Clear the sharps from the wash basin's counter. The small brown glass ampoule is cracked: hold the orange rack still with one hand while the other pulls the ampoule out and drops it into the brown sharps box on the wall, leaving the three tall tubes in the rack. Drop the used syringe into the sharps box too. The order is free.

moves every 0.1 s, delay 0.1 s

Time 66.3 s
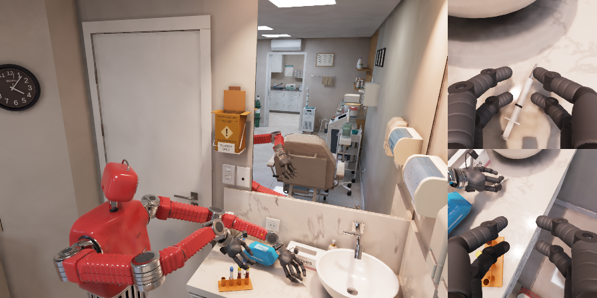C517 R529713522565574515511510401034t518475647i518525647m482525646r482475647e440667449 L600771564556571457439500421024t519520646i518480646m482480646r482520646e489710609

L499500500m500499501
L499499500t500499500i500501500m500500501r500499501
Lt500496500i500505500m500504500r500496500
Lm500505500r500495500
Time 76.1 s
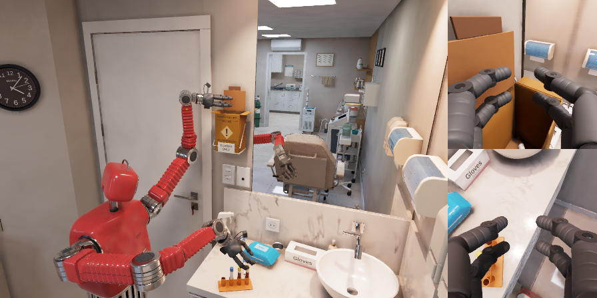C517 R529713522565574515511510401034t518475647i518525647m482525646r482475647e440667449 L508557653598510516516500401027t519522647i518478647m482479647r482522646e448633650

L483494473
L480497466500501500500
L480502460500503500500
L480507455499504500500
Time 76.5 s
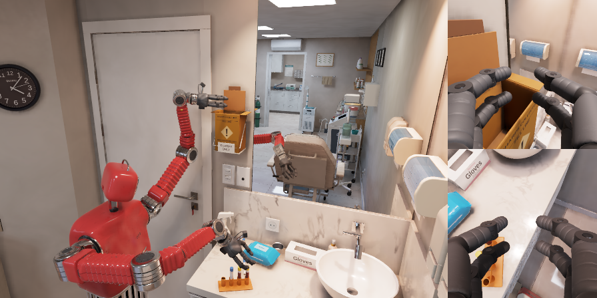C517 R529713522565574515511510401034t518475647i518525647m482525646r482475647e440667449 L500556640598510515515501401027t519522647i518478647m482479647r482522646e448630648

L483513455499503500500
L487519456500504500500
L492526458500504500500
L497531461500504500500e509512504
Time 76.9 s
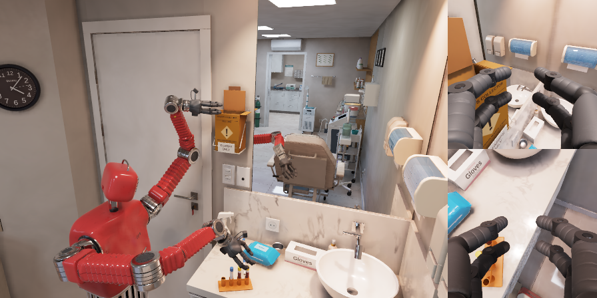C517 R529713522565574515511510401034t518475647i518525647m482525646r482475647e440667449 L494563620599509510510500400027t519522647i518478647m482479647r482522646e451631646

L501531466500504500500e508513505
L502528473
L503522481500502501500
L503517487500502501500
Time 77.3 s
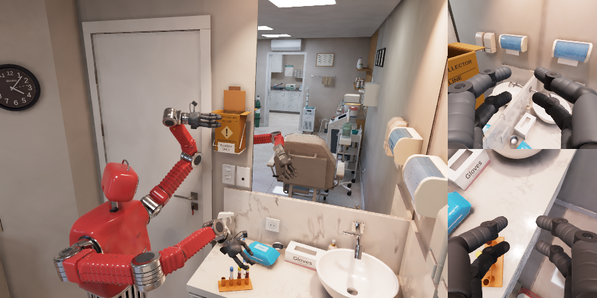C517 R529713522565574515511510401034t518475647i518525647m482525646r482475647e440667449 L494577606599508506506500400027t519522647i518478647m482479647r482522646e455636648

L501508494
hold
hold
hold
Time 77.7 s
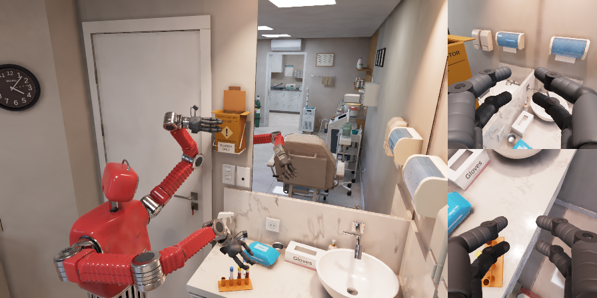C517 R529713522565574515511510401034t518475647i518525647m482525646r482475647e440667449 L495580604599509505505500400027t519522647i518478647m482479647r482522646e456639648

hold
hold
L499499500
hold
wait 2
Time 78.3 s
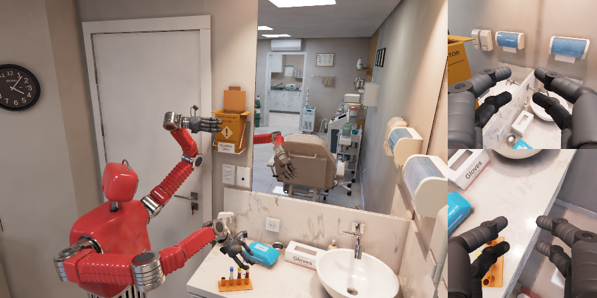C517 R529713522565574515511510401034t518475647i518525647m482525646r482475647e440667449 L495580604599509505505500400027t519522647i518478647m482479647r482522646e456638648

L499499501
hold
hold
hold
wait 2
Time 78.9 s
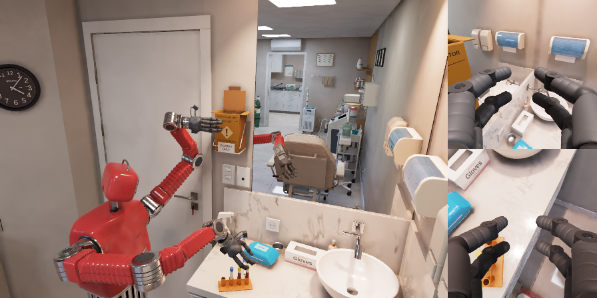C517 R529713522565574515511510401034t518475647i518525647m482525646r482475647e440667449 L495580604599509505505500400027t519522647i518478647m482479647r482522646e456639648

done
